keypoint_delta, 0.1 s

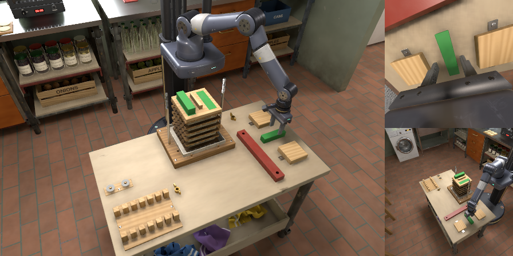R 424 983 1009, -1 100 0, -42 0 91, 54. Base. Camera 1055, 1 70 71, 100 -1 0

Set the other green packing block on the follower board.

R500503499500500501500500501 B500500500
